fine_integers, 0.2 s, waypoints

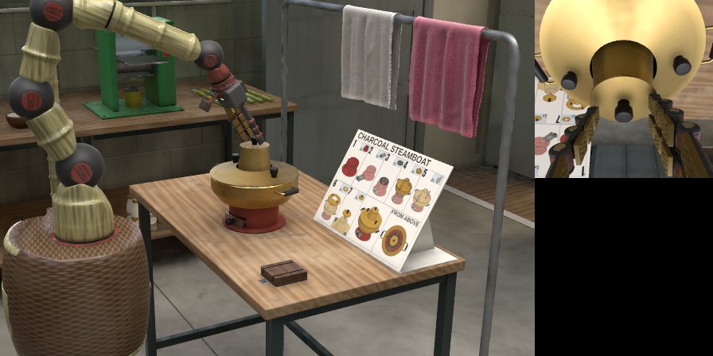R 520 50 1048, 48 15 -87, -30 95 0, 60. Base. Camera -21 -2004 1620, 26 91 -31, 96 -27 0
52017,5016,104760,-4006,25930,1008,5963,0,0,0

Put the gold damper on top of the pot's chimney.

51306,4790,106201,-4004,25927,1009,5960,10,-17,-1
